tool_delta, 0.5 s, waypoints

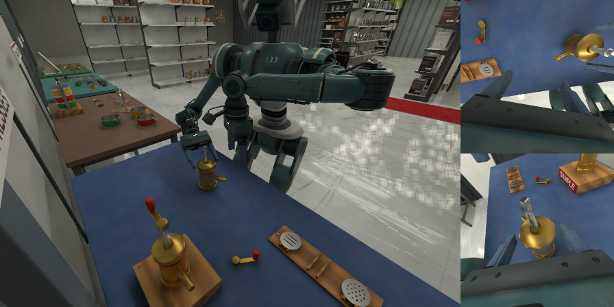R -100 433 650, 43 56 -71, -85 -1 -53, 84. L 16 333 541, 1 100 -1, -28 1 96, 93. Base. Camera 545, 0 52 85, 100 1 0

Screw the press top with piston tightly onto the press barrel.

R446486434488507508500 L550578490500500468500 B500500500
